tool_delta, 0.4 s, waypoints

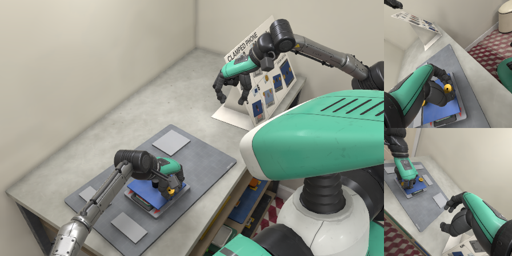R 106 543 779, -1 100 1, -96 -1 29, 34, tips 15 22 124, 24 71 125, 6 72 125, -10 41 66, -21 39 60. L -66 735 612, 1 100 -1, -57 -1 -82, 19, tips 17 -30 124, 23 -61 125, 6 -66 125, -10 -40 60, -21 -40 54. Base. Camera 795, -1 64 77, 100 1 0

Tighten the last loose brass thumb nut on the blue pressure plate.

R500500501500500500499t500499500r500500499l500500500 L497504500500500596485t497492498i500503499m500507497r500499497l500499498 B500500500
